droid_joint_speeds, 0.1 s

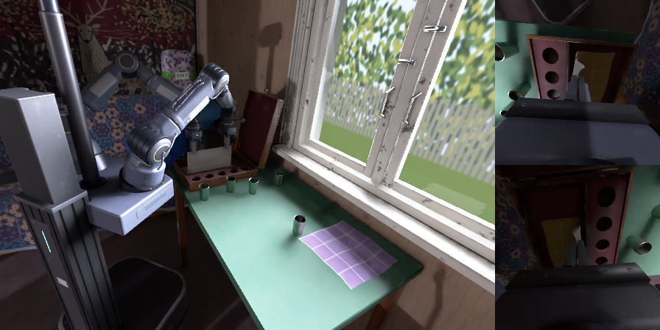R joints 8 49 8 74 -30 60 -128, 577 -250 153, 0 0 -100, -63 -78 0, 2. L joints -36 61 9 80 -28 57 21, 431 -132 152, 0 0 -100, 63 78 0, 2. Torso joints 547. Base. Camera -554 -781 669, 84 30 -45, 37 -93 6

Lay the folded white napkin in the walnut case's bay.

[0.02, 0.07, -0.01, 0.00, -0.02, -0.07, 0.01, 1.00, 0.02, 0.07, -0.02, -0.01, -0.02, -0.07, 0.00, 1.00, 0.000, 0.000, 0.000, 0.00]
